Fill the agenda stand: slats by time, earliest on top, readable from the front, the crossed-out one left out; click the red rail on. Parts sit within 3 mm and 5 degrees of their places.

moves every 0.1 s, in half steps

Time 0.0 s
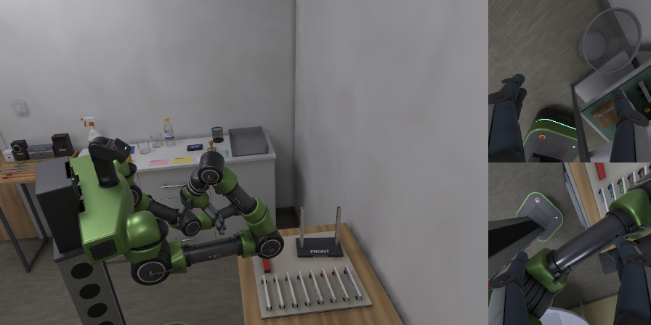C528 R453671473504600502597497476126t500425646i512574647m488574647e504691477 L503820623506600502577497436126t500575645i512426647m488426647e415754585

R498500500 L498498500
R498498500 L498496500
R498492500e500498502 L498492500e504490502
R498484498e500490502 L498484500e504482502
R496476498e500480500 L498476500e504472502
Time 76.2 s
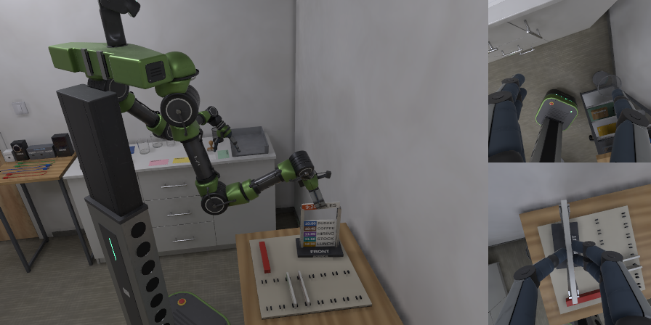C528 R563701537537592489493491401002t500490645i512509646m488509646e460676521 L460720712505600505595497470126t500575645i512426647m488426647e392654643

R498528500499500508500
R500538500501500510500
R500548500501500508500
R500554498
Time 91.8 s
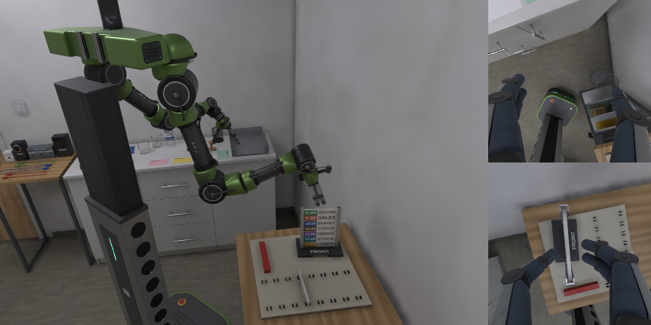C528 R560694537533594490498491400036t500473646i512526647m488526647e459663521 L460707712505600505595497470126t500575645i512426647m488426647e392641643

R397498485492446499500
R379518481486428498500
R376540478480416496500
R384566479476410495500
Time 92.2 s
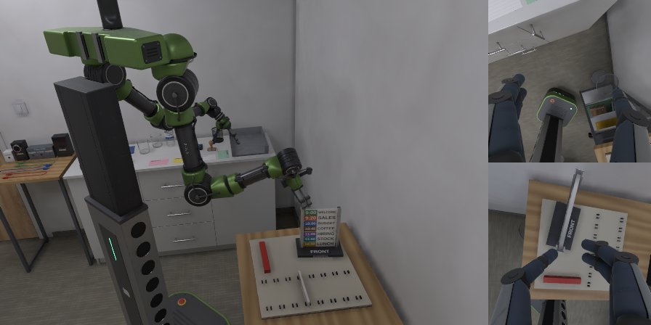C528 R543697534537593496534483408036t500473646i512526647m488526647e447665520 L459707712505600505595497470126t500575645i512426647m488426647e392641643

R394590478474408497500
R403610481472412499500
R407624482474416501500
R409632484475420505500
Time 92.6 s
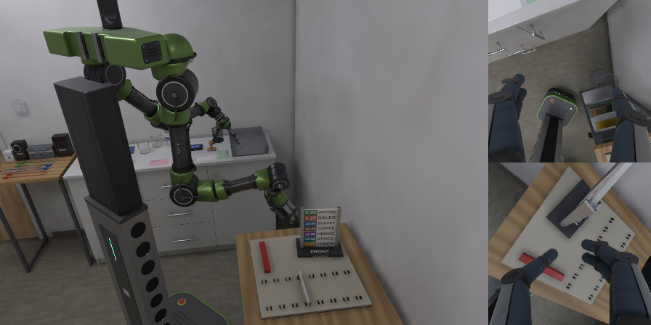C528 R528714531539592501572470437036t500473646i512526647m488526647e434665520 L460707712505600505595497470126t500575645i512426647m488426647e392641643

R409634482477424508500
R409630482480422514500
R412622480484422520500
R420604479489426525500
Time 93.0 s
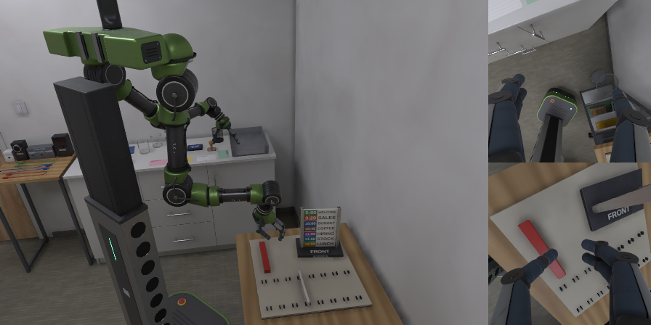C528 R513735528530595505593472476036t500473646i512526647m488526647e427664520 L459707712505600505595497470126t500575645i512426647m488426647e392641643

R432586480495432528500
R447566484499444524500
R463550488502458520500
R477530491500476514500
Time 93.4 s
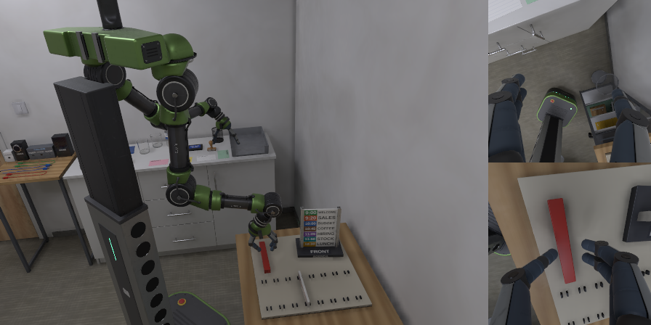C528 R506745526517598511598483503036t500473646i512526647m488526647e430664520 L460707712505600505595497470126t500575645i512426647m488426647e392641643

R487516494499488508500
R494504497
hold
hold
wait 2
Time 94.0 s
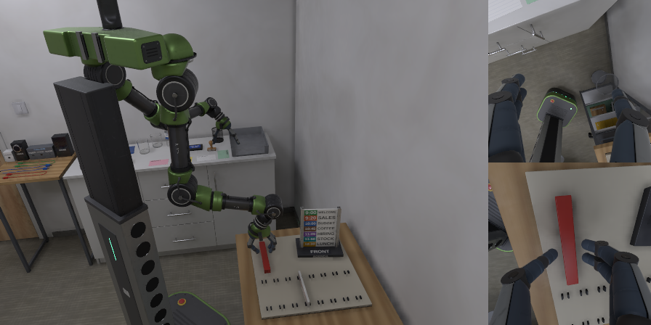C528 R504747526513599512599486508036t500473646i512526647m488526647e432664520 L460707712505600505595497470126t500575645i512426647m488426647e392641643

R500500498
R502500498
hold
hold
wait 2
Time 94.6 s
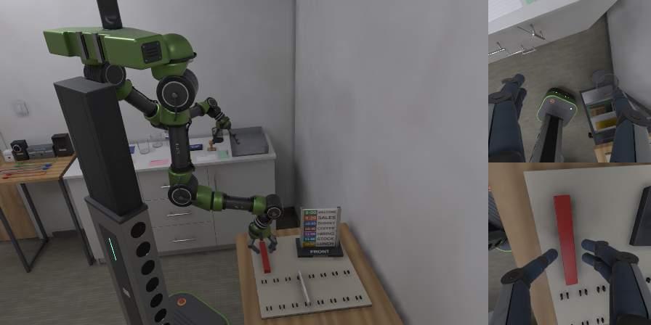C528 R504747526513599512599486508036t500473646i512526647m488526647e432664520 L460707712505600505595497470126t500575645i512426647m488426647e392641643

R498514498
R498530498
R498538498
R498538500
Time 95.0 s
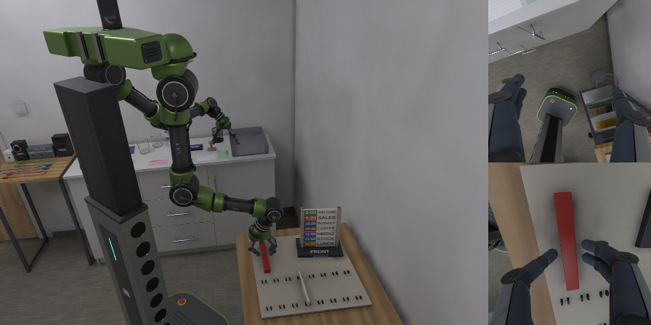C528 R504751526513599512599486508036t500473646i512526647m488526647e433665520 L460707712505600505595497470126t500575645i512426647m488426647e392641643

R498530500
R498522500
hold
hold
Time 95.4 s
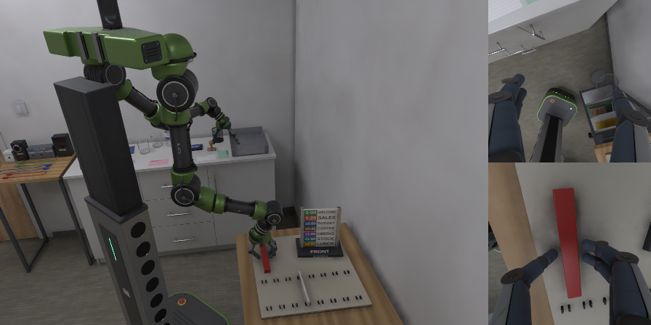C528 R504755526512599512599487508035t500474645i512526647m488526647e435665520 L460707712505600505595497470126t500575645i512426647m488426647e392641643

hold
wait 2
Rt500504500i500495500m500495500
hold
Ri500495500m500495500
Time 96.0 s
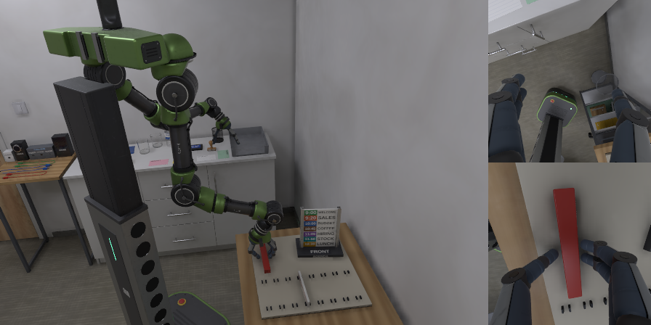C528 R504755526512599511599487508031t500475645i512523647m488523647e435665520 L459707712505600505595497470126t500575645i512426647m488426647e392641644

Rt500505500i500495500m500495500
Ri500495500m500495500
Rt500505500i500495500m500495500
Rt500505500i500495500m500495500
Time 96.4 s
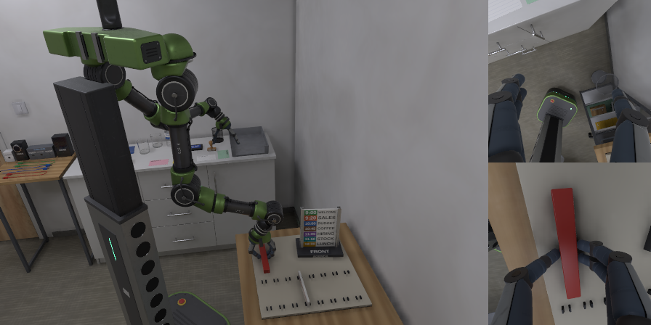C528 R504755526512599511599487508024t500478645i512519647m488518647e435665520 L459707712505600505595497470126t500575645i512426647m488426647e392641644

Rt500501500i500499500m500499500
Rt500507498i500495498m500496498
Rt500513495i500491496m500491496
Rt500517493i500488495m500488495
hold
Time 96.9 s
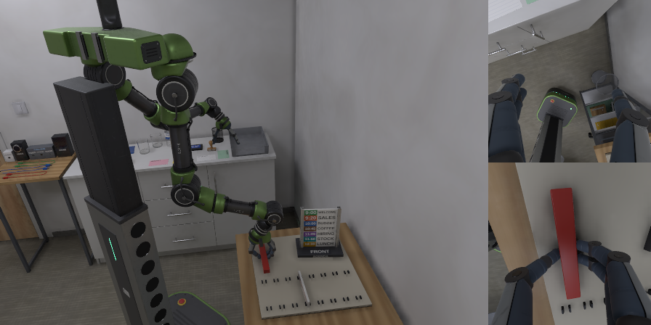C528 R504755526512599511599487508020t500479645i512517646m488517646e435665520 L459707712505600505595497470126t500575645i512426647m488426647e392641644

R500490498i500488496m500488496
R498470498t500515495
R500446498501510494500
R504424496500530486500
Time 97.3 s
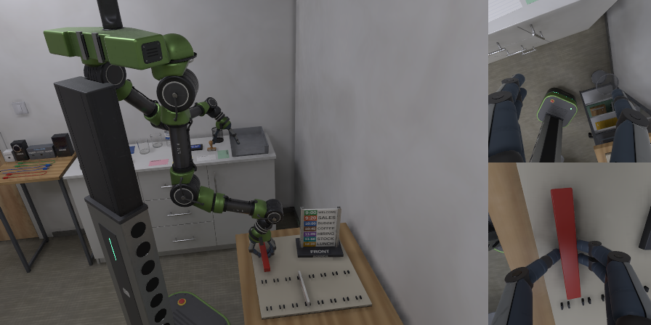C528 R504752526513598511599486507020t500480645i512517646m488517646e433665520 L460707712505600505595497470126t500575645i512426647m488426647e392641643

R509406495500554480500
R515394494503574476500
R519384494508586479500
R521378494516590482500
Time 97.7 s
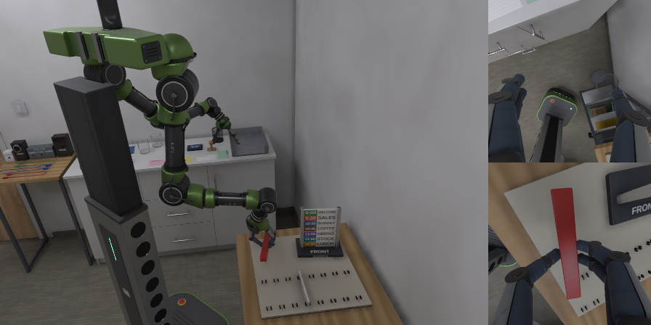C528 R507736525527596505593475474020t500480645i512517646m488517646e423663521 L459707712505600505595497470126t500575645i512426647m488426647e392641643

R525376497522590486500
R530374501526588487500
R539378510526588487500
R548382519526588487500
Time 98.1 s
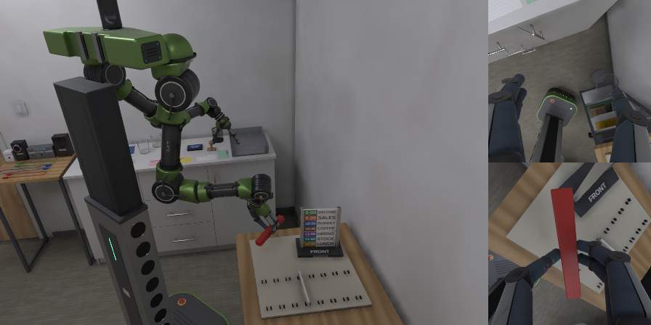C528 R512717525536593501568474431020t500480645i512517646m488517646e418662523 L460707712505600505595497470126t500575645i512426647m488426647e392641644

R565392529525584489500
R587402536523580492500
R610418538518574500500
R631436537515566510500
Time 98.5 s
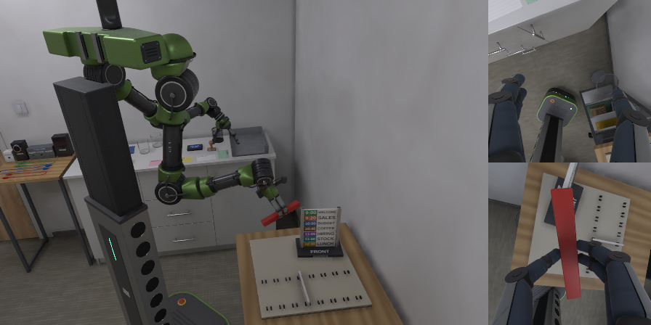C528 R524700530540592494529482406020t500480645i512517646m488517646e423663521 L459707712505600505595497470126t500575645i512426647m488426647e392641644

R645456534510556519500
R654470529505546527500
R646484524503538530500
R633492521501530530500
